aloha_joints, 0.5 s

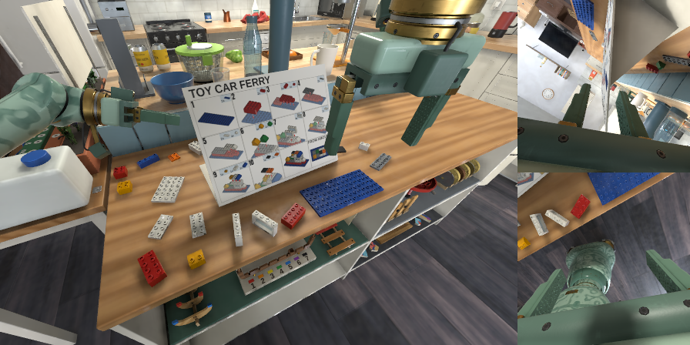R joints 137 50 -86 115 -108 134 -160, 417 -213 281, 0 0 -100, 0 -100 0, 110. L joints 96 38 -72 70 159 -69 155, 660 96 216, 12 -94 -32, 90 24 -36, 36. Torso joints 199. Base. Head -11 42. Camera 213 -15 437, 73 -14 -68, -18 -98 0
[1.675, 0.661, -1.256, 1.230, 2.775, -1.201, 2.707, 0.33, 2.397, 0.869, -1.508, 2.006, -1.885, 2.343, -2.784, 1.00, 0.199, 0.000, 0.000, 0.000, -0.184, 0.740]

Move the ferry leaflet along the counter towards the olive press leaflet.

[1.545, 0.618, -1.159, 1.200, 2.757, -1.135, 2.750, 0.33, 2.397, 0.869, -1.508, 2.006, -1.885, 2.343, -2.783, 1.00, 0.199, 0.000, 0.000, 0.000, -0.184, 0.740]
